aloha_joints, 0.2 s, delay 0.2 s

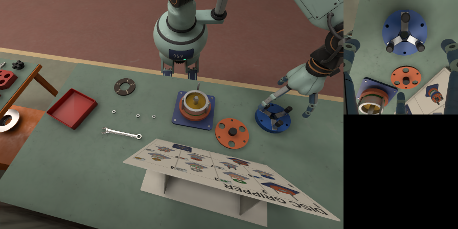R joints -34 38 65 -6 70 49, 499 331 140, 0 -1 -100, 97 -24 0, 142, tips 0 -82 146, 70 41 147, -71 41 147. Torso joints 224. Base. Camera 806 -47 614, -48 -2 -88, 1 100 -2
[-0.585, 0.655, 1.141, -0.109, 1.213, 0.859, 1.00, 0.000, -0.082, 0.146, 0.070, 0.041, 0.147, -0.071, 0.041, 0.147, 0.224, 0.000, 0.000, 0.000]

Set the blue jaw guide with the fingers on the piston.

[-0.612, 0.739, 1.062, -0.113, 1.210, 0.865, 1.00, 0.000, -0.082, 0.146, 0.070, 0.041, 0.147, -0.071, 0.041, 0.147, 0.224, 0.000, 0.000, 0.000]
